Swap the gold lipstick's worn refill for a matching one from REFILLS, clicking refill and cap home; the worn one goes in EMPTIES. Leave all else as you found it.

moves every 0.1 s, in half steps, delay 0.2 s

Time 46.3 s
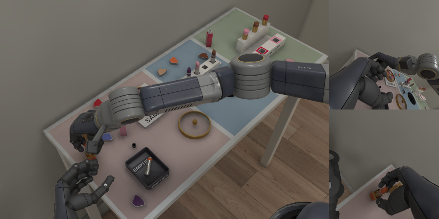C551 R452683370496600496409498542028t515527624i525571625m506569625r490541560l478540554e553636390 L467658339569513571572494431038t514480624i521426625m504427625r487426621l472424609e518681258

Rm500498500l500500502
Rr500500502l500500502
Rr500500502
Rr500500502
R503496500r500500502
R503482500
R500464500501500498500r500499501
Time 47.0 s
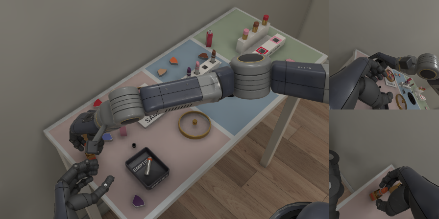C551 R452683370496600496409498542027t515526624i524568625m506568625r490541564l478539559e553636390 L467658339569513571572494431038t514480624i521426625m504427625r487426621l472424609e518681258

R497444500504500495500r500499501
R497434500504500495500e483454489
R499446507500502500500
R502466517496506505500t500495500i500505500m500505500
R505484527490514510500
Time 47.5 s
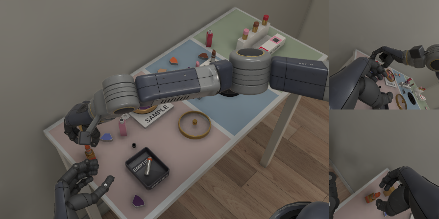C551 R451670371498600498409499542027t515526624i524568625m506568625r490540566l478539559e550628389 L467658339570513571572494431038t514480624i521426625m504427625r487426621l472424609e518681258

R504494534483520515500t500495500
R506502535479520517500
R504506537478520518500
R504508537480520520500
R506508538480520520500
